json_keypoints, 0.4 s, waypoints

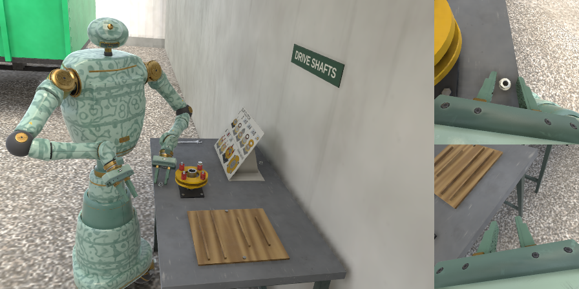R 456 -219 111, 71 4 -71, 5 -100 0, 33. L 338 58 19, 38 -59 -71, -84 -54 0, 37. Base. Camera 1398 -995 890, -53 74 -40, 78 61 10
{"right": {"points": [370.9, -224.4, 196.4, 454.1, -193.1, 111.5, 457.0, -245.8, 111.3]}, "left": {"points": [292.5, 129.6, 103.8, 314.2, 42.6, 19.1, 362.4, 73.9, 18.8]}, "base": [0.0, 0.0, 0.000]}

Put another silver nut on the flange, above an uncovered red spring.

{"right": {"points": [370.9, -224.3, 196.4, 454.0, -192.9, 111.5, 456.9, -245.6, 111.3]}, "left": {"points": [292.3, 130.7, 103.5, 324.1, 50.3, 18.6, 352.2, 68.5, 18.5]}, "base": [0.1, 0.0, 0.000]}
